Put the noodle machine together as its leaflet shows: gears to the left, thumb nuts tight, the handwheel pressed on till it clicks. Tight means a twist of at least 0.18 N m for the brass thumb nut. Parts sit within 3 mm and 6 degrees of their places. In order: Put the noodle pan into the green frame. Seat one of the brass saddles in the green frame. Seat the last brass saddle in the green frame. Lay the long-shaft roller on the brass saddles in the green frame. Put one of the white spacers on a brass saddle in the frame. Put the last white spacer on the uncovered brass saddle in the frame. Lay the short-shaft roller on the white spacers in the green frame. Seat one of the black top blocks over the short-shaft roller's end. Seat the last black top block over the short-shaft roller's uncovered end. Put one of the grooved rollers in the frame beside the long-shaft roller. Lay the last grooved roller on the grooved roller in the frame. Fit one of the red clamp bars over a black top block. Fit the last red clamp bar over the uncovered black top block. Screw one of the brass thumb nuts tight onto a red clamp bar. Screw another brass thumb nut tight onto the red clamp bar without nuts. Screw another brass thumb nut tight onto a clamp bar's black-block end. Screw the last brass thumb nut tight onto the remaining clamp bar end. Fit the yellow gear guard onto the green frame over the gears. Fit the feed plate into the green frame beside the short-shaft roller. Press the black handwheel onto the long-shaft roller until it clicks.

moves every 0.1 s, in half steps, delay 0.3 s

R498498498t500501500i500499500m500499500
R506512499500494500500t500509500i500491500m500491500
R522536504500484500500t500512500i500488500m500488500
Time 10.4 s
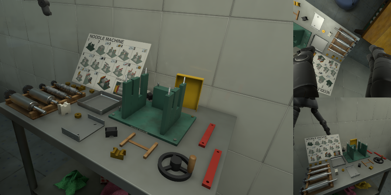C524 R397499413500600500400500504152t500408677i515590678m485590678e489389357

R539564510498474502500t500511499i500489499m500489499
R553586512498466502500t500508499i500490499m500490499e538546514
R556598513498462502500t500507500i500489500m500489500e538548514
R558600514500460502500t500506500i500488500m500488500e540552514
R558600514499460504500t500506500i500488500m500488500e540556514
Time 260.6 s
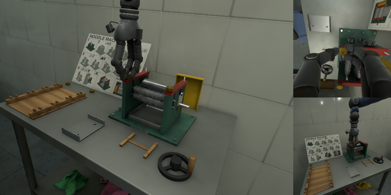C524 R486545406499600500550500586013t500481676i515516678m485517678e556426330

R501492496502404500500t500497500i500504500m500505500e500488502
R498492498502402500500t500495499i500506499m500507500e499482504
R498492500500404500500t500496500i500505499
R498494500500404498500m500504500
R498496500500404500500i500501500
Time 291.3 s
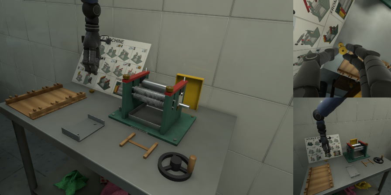C524 R444561465500600501496501400013t500480676i515519678m485513677e489413387

R599452444498418500500e553436462
R596448448498418500500e549430457
R594450447498420500500e554448454
R591452451500422500500e568466444
R591454451500422500500e575484440
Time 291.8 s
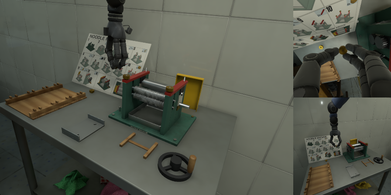C524 R472548450500600501568501427013t500480676i515519678m485513677e508390375

R587456452498424498500e576498438
R580458455498428498500e579510432
R564470464498442500500e566526444
R544490474498462500500e544534466
R521514486498480498500e525542485
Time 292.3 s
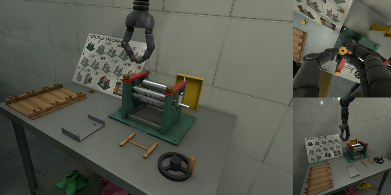C524 R497536437500600501600500491013t500480676i515519678m485513677e528380358

R505530497500492498500e515554499
R498528498e507546504
R496512497
hold
R499496496500500500500
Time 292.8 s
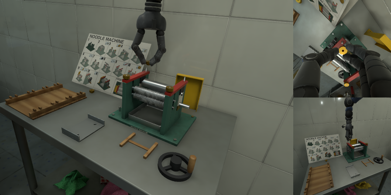C524 R506538433500600501598500517013t500480676i515519678m485513677e540388348

R499496496
hold
R495496503500496500500
R495496507500488500500e496514507
R492496509500484500500e496522509
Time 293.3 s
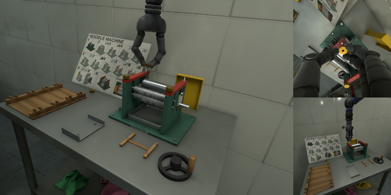C524 R506539433500600501599500517013t500480676i515519678m485513677e541391348

R495496507500484500500e496524509
R495496507500480500500e496526509
R495496507500474500500e499524506
R497500505500478500500e499524506
R498502502
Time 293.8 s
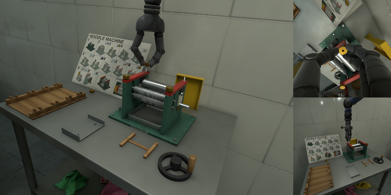C524 R505539435500600500596500529013t500480676i515519678m485513677e541393349

R498504500
R496504497
R496506497
R496506497
R498506498
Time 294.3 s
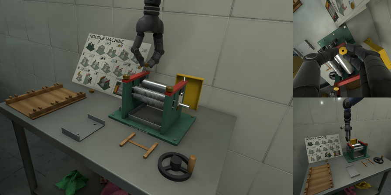C524 R505540436500600500591500540013t500480676i515519678m485513677e541397350

R498506498
R498506498
R496504497
R496502497
hold
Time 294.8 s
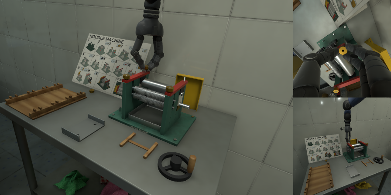C524 R505543436500600500592500540013t500480676i515519678m485513677e540398350

R498496500
hold
Rt500509497m500496499
R498496500500514500500
R498496500500536500500
R496496499500562500500
R496496501500584498500
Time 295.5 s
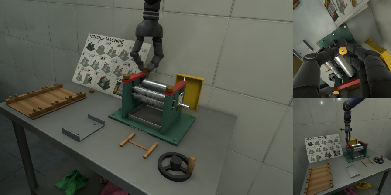C524 R504544436500600500592500540013t500480676i515518678m485513677e540399351

R498496502500596498500
R498496502500600500500e505528497
R498496502500600500500
R500496502500600498500
R500496502500600498500
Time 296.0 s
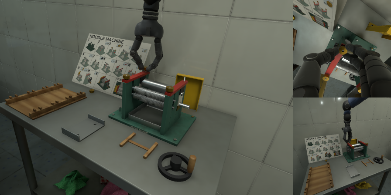C524 R504544436500600500599500489013t500480676i515518678m485513678e542404349

R500498502500600500500e502528498
R500496500500598500500
R502496500500598500500
R502498500500600500500
R502496498500600498500e500520502
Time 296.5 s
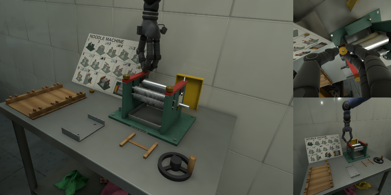C524 R504544437500600500541500409013t500481676i515518678m485514678e544411347

R502498498500598498500m500493498
R500498498500596500500
R502498498500598500500
R503498496498598500500
R501498496498600500500e497520504
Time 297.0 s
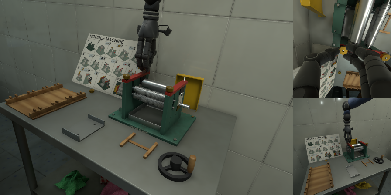C524 R505544438500600500451500413013t500481676i515519678m485514678e545416346

R501498496500598498500
R499496496500598498500
R501496496500598500500
R499496496500598500500e498520502
R499496496500596500500
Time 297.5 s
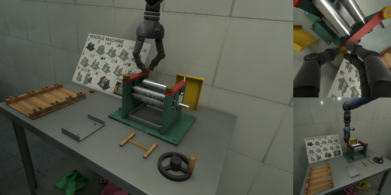C524 R505544438500600500401500487013t500481676i515519678m485514678e547422344

R497496495500594500500
R497496495498594500500e495516503
R496496497498594500500
R496496497500594500500
R496496497500594500500
